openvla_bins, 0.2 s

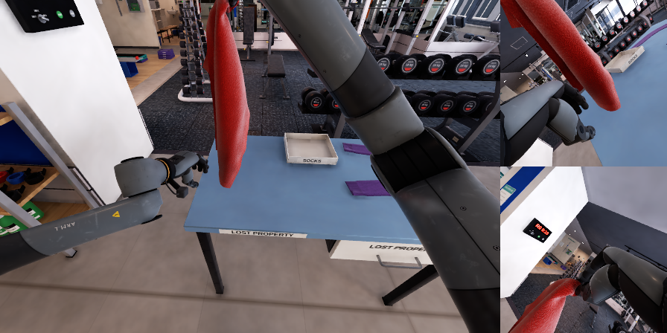R -42 -372 422, -32 12 94, -32 -95 1, 0, tips 17 34 123, 24 50 125, 6 48 125, -13 48 121. L -161 31 618, 13 49 86, -32 84 -44, 35, tips 17 -21 123, 26 -72 124, 6 -73 124, -15 -74 121. Base. Camera 1403, 0 -75 -66

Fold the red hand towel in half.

128 128 128 128 128 128 0 128 128 128 128 128 128 128 128 128 128 128 128 128 128 128 128 128 128 93 128 128 128 128 128 128 128 128 128 128 128 128 128 128 128
